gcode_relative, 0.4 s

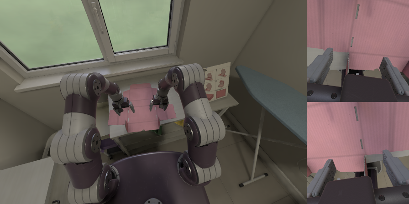R 463 -106 101, -5 16 -99, -1 -99 -16, 94. L 468 120 102, -5 -15 -99, -1 -99 15, 94. Base. Camera 20 -11 755, 61 -9 -79, -14 -99 0

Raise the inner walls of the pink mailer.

T1 G91 G1 X24.1 Y-80.7 Z-36.5 A-3.2 B-2.7 C0.0 S94.0
T2 G91 G1 X25.5 Y79.9 Z-36.6 A3.5 B-2.5 C0.0 S94.0
